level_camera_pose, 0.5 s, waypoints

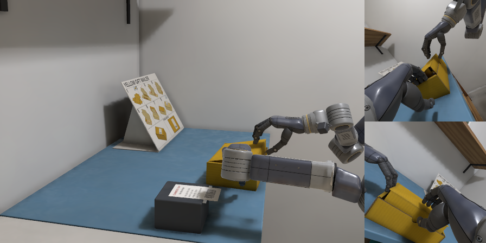R 258 325 1168, -55 82 18, -77 -58 27, 36, tips 15 21 124, 21 72 125, 4 72 125, -13 73 122, -27 75 109. L 176 370 1044, 11 79 61, -11 62 -78, 51, tips 15 -14 124, 21 -79 125, 4 -81 126, -13 -80 122, -27 -82 109. Base. Camera 1253, 0 21 98, 100 -1 0
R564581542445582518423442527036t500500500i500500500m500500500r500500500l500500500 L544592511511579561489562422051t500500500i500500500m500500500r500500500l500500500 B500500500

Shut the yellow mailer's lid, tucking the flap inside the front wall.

R562584543446582518423443527031t500505500i500496500m500497500r500496500l500496500 L544595511512581558490559420036t500500499i500501501m500510500
